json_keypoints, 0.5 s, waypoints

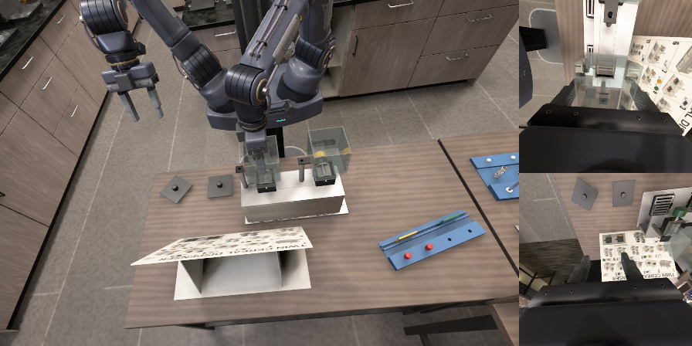R 378 -298 402, 34 0 -94, 0 100 0, 56. L 471 -17 293, 0 0 -100, 100 0 0, 94. Base. Camera 896 22 832, -56 -7 -83, 6 99 -13
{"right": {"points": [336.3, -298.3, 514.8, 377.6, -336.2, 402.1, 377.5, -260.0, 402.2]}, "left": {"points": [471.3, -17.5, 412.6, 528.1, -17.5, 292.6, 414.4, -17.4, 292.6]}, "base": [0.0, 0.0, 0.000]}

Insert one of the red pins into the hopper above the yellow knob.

{"right": {"points": [336.5, -298.3, 514.7, 377.8, -336.3, 402.0, 377.7, -260.1, 402.1]}, "left": {"points": [471.2, -17.2, 411.3, 535.1, -17.1, 291.4, 407.4, -17.0, 291.3]}, "base": [0.1, 0.0, 0.000]}
